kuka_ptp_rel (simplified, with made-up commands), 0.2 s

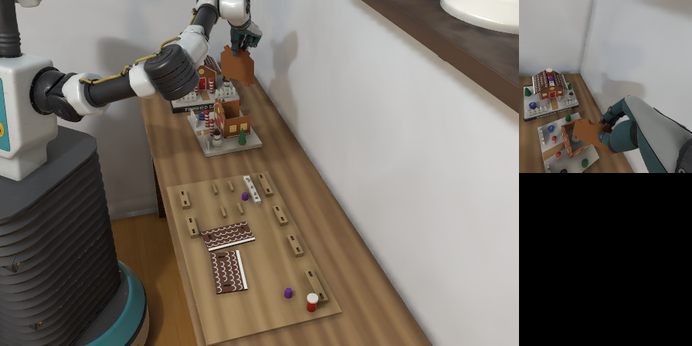R joints 26 114 106 112 -56 30, 489 -450 336, 7 26 -96, 99 -17 3, 1, tips 15 39 124, 23 55 125, 6 55 124, -10 43 56, -22 42 51. Torso joints 185. Base. Camera -806 -1038 955, 74 29 -60, 38 -92 3

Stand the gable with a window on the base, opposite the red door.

PTP_REL {A1 -4.93, A2 0.03, A3 3.77, A4 -11.83, A5 3.65, A6 15.94}
GRIP(0.0)
